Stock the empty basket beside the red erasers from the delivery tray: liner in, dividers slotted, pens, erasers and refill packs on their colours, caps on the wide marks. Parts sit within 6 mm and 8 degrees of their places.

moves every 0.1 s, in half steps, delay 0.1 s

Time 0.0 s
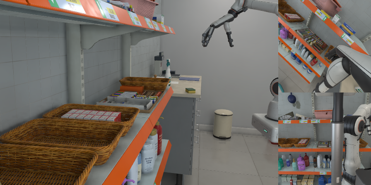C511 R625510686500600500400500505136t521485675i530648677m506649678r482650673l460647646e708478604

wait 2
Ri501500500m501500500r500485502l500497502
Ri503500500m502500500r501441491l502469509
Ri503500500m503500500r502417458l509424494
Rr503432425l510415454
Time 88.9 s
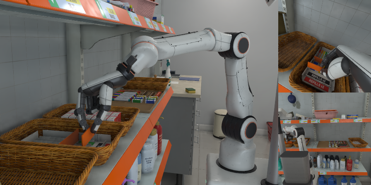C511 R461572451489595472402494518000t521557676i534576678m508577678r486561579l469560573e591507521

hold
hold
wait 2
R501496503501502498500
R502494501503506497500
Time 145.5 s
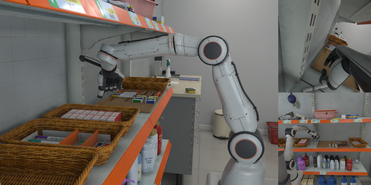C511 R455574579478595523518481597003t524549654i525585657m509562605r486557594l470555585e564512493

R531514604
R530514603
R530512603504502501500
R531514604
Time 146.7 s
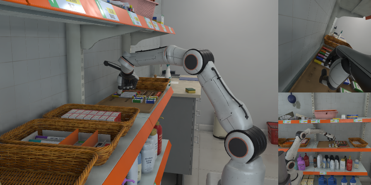C511 R473585645477594524521481596003t524549654i525585657m509562605r486557594l470555585e557525521

R508506529
R505502515
R502500505
hold
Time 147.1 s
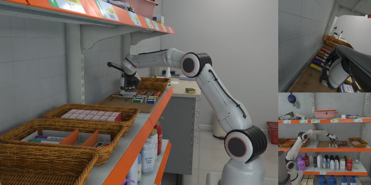C511 R475586653476594525521480596003t524549654i525585657m509562605r486557594l470555585e557528526

hold
hold
hold
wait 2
R500496496
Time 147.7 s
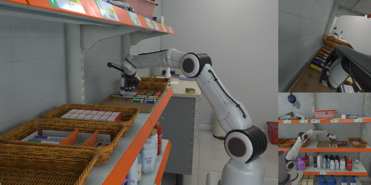C511 R475587653475594525521480596003t524549654i525585657m509562605r486557594l470555585e557528526

R500496494
hold
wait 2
R503500499
R503504499
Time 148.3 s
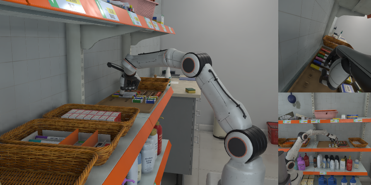C511 R475587653476594525521479596003t524549654i525585657m509562605r486557594l470555585e557528526

R503508499
R503510497
R503508497
R503508497
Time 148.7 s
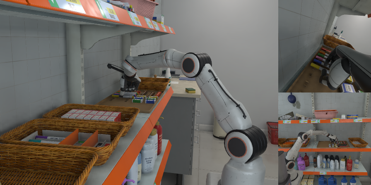C511 R475589653476594525521480596003t524549654i525585657m509562605r486557594l470555585e557528526

R501508498
R501508498
R501504498
hold
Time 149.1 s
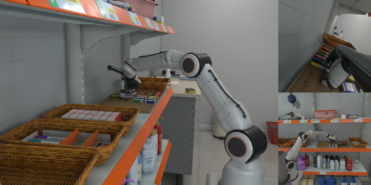C511 R475591653476594525521480596003t524549654i525585657m509562605r486557594l470555585e557528526

hold
Rt500504500i500496500
Rt500505500i500495500
Ri501495500
Rt500503500i500499499
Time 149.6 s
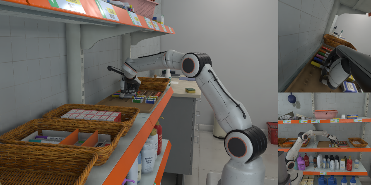C511 R475591653475594525521480596000t524552654i525582657m509562605r486557594l470555585e557528526

Rt500500499i500498498r500500499l500500499
Rt501502498i501496497m500500496r500500496l500501497
Rt501503498i501495498l501501496
R501498496m500500495r500500496l501501496
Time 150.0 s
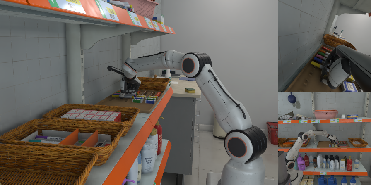C511 R475591653476594525521480596000t524552654i526582657m509562604r486557593l469556584e557528526

Rm500500495r500500496l501501496
Rr500500496
Rm500500496r500501496l501501497
R501490496m500500496r500501496l500501497
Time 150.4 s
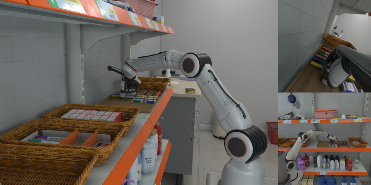C511 R475591653475594525521480596000t524552654i526582657m509562598r486557587l470557578e557528526

R500472494
R496458477m500500496r500501496l500501497
R489460445498500499500m500500496l500501497
R483466415494500500500
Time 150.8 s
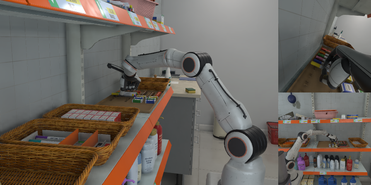C511 R475587651475594525521480596000t524552654i526581657m509562593r486558583l469558575e557527524

R479470398494500500500m500502498r499502498
R476476393494500498500
R475480390494500498500
R477482391494500500500m500500499r500502499
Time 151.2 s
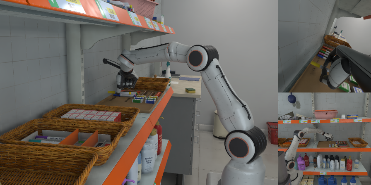C511 R470581631475594523521482596000t524552654i526581657m509564590r486560580l469559573e560519513

R478482389494500500500
R478482389494500500500
R477482386
R477484391
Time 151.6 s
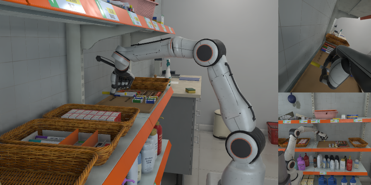C511 R465577607475595520521485597000t524552654i526581657m509564589r486561580l469559573e564514502

R477486391496498500500
R475486390
R476484388497500501500
R474486388497500501500
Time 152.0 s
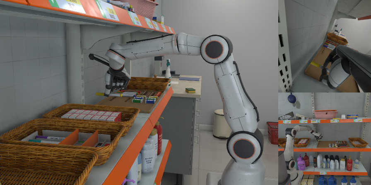C511 R460574584475595519521486597000t524552654i526581657m509564589r486561580l469559573e568510494

R471488389497498501500
R470488393
R468490392499498502500
R466490391
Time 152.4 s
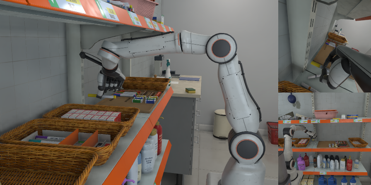C511 R454571560473594519521486597000t524552654i526581657m509564589r486561580l469559573e569509488

R466494393
R464496392
R466498393496498500500
R466498391
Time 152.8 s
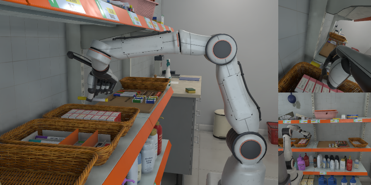C511 R447570537473594520521486597000t524552654i526581657m509564589r486561580l469559573e566510483

R466498391496498500500
R466500393493496502500
R466500393493496502500
R467500394493496502500
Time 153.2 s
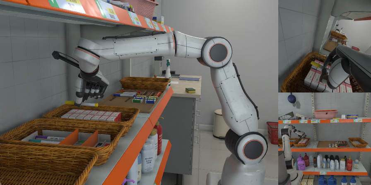C511 R439570513472594517520488597000t524552654i526581657m509564589r486561580l469559573e559513478

R467502396491496501500
R467504396489498500500
R469510394489498500500
R471516395487496500500
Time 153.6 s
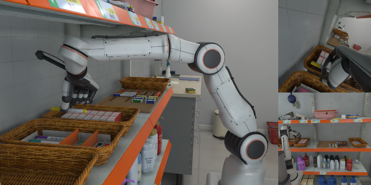C511 R432570490471595512518493598000t524552654i526581657m509564589r486561580l469559573e550518471

R472522398487496501500
R475530403489498502500
R480534407489498502500
R484534417489498502500
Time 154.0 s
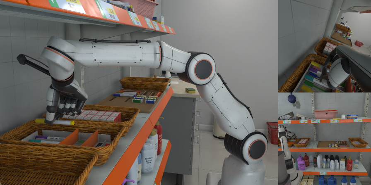C511 R426575467471596505517500598000t524552654i526581657m509564589r486561580l469559573e541526463

R491528434490498503500
R495522456
R498512476
R500506487497500501500
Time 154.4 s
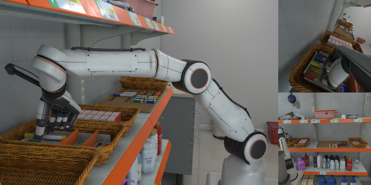C511 R423582452470595500517505598000t524552654i526581657m509564589r486561580l469559573e537531458

hold
R500498500497500501500
hold
hold
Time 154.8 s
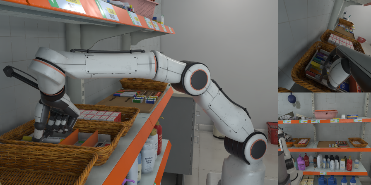C511 R423583450470595499517507598000t524552654i526581657m509564589r486561580l469559573e537531457

R504498501
hold
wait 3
R503498503
R504498506
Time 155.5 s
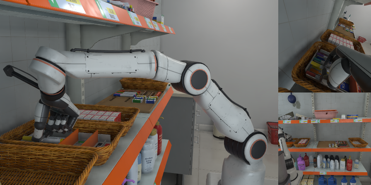C511 R423583450470595498517507598000t524552654i526581657m509564589r486561580l469559573e537531457

hold
hold
hold
R501506503
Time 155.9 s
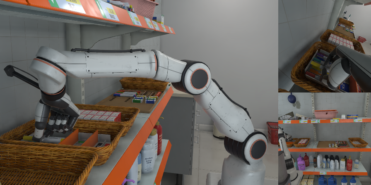C511 R423583451470595498517507598000t524552654i526581657m509564589r486561580l469559573e537531457

R499514502
R499516502
R501512503
Rt501505498
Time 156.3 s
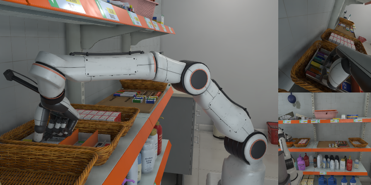C511 R422586451470595498517507598000t524552654i526581657m509564589r486561580l469559573e537531457

R504500501t500503498i500497499
Rt500501500i500499500
Rt500499500i500501500
Rt500498500
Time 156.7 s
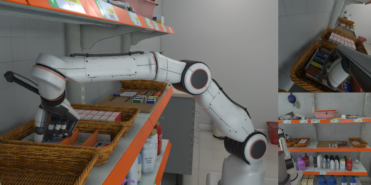C511 R423587451470595498517507598000t524552654i526581657m509564589r486561580l469559573e537531457

Rt500497500i500503500
Rm500499505r500499502l500499502
Rm500499508r500499505l500499505
Rm500499508r500498505l500498504
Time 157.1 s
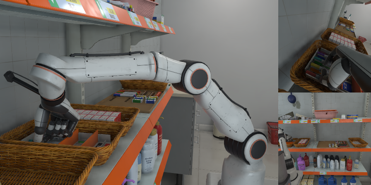C511 R423587451470595498517507598003t524549654i526584657m509563592r486560581l469559574e537531457

Rm499500509r500497509l501498507
Rm499499507r500498507l501498506
Ri500500499r500499506l501499506
Rm500500502
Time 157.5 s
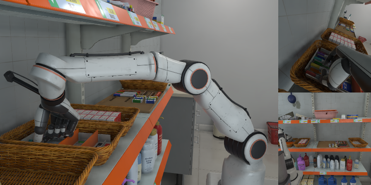C511 R423587451470595498517507598003t524549654i526585657m509562602r486557591l469556582e537531457

Rl501500502
R503494503m500500503r500500502l501500502
R503478508
R506460519502500501500
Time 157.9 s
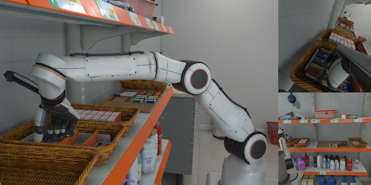C511 R423586451470595498517507598003t524549654i526585656m509561605r486557593l470556585e537531457

R516452549506500502500
R522456577508500501500l500500499
R527460593509500499500
R529464599509502499500
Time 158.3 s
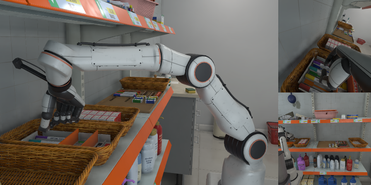C511 R426577463469595503517503599003t524549654i526585656m509561605r486557594l470556585e541526461

R531470599509502499500
R530476603511502500500
R528482607511502500500
R530490603508502501500
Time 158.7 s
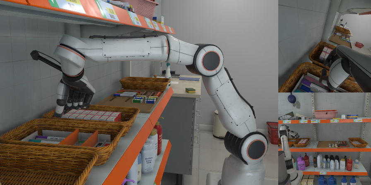C511 R431571485469595509517497598003t524549654i526585656m509561605r486557594l470556585e550518470

R531496604506504500500
R531498606507504498500
R530498607507502498500
R529498605506502500500
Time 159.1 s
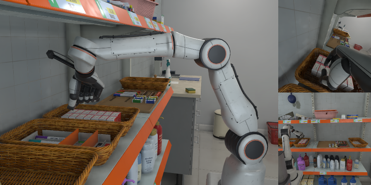C511 R437571508470594513518492598003t524549654i526585656m509561605r486557594l470556585e558514476

R531498606504504500500
R531498604
R531498606504502500500
R531500606504502500500
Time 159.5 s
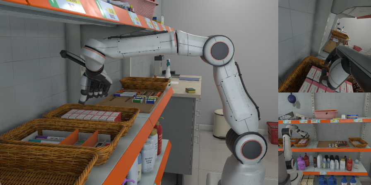C511 R443571531470594515519491598003t524549654i526585656m509561605r486557594l470556585e563511482

R530500607503502497500
R531502606
R530504603503502499500
R530506603
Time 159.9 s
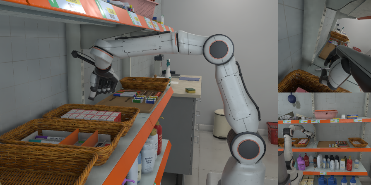C511 R449571554472595516520489597003t524549654i526585656m509561605r486557594l470556585e566510487

R531508606503502499500
R530510607503502497500
R529508605
R530508603504502500500
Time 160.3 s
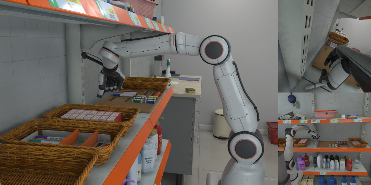C511 R455574577474595517520488597003t524549654i526585656m509561605r486557594l470556585e566511493

R531510606504502500500
R531512606504502500500
R530512603504502500500
R530512603504502500500
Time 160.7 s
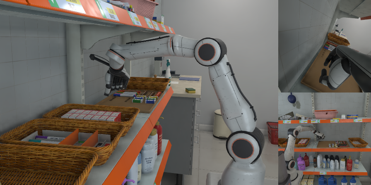C511 R461576600475595518521487597003t524549654i526585656m509561605r486557594l470556585e564513500

R531512606
R531512604504500500500
R530512603506500500500
R530512603
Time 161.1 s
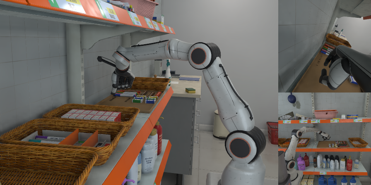C511 R467579623476595520520485597003t524549654i526585656m509561605r486557594l470556585e560517509

R531514604506502502500
R530516601506502500500
R528516596508500501500
R526516589
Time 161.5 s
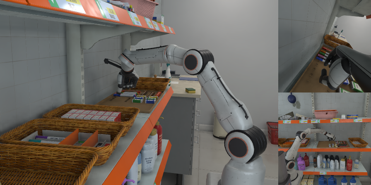C511 R473583645477595522521483596003t524549654i526585656m509561605r486557594l470556585e557524521

R523514570506500502500
R514510548
R508506529
R504500517
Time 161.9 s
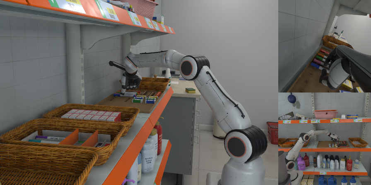C511 R477586659476594524520481596003t524549654i526585656m509561605r486557594l470556585e556531530

R502498507504502501500
hold
hold
hold
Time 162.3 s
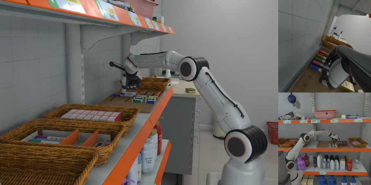C511 R477586661475594525521480596003t524549654i526585656m509561605r486557594l470556585e556532531

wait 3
R502498494
R500498494
hold
hold
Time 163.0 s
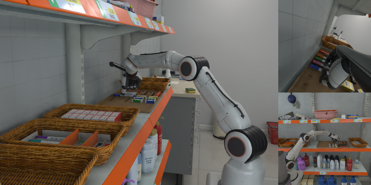C511 R477586660475593526521479596003t524549654i526585656m509561605r486557594l470556585e556532530

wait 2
R503500499
R503504499
R501508498
R501508498
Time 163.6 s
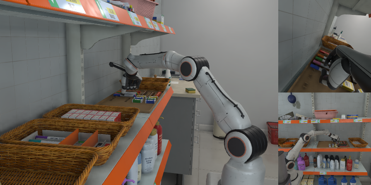C511 R477587661475594525521480596003t524549654i526585656m509561605r486557594l470556585e556532531

R501510498
R503510499
R503508499
R501508496
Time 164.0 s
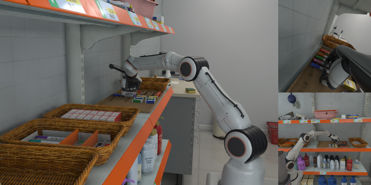C511 R477590661475594525521480596003t524549654i526585656m509561605r486557594l470556585e556532531

R501504496
hold
hold
Rt500504500i500496500
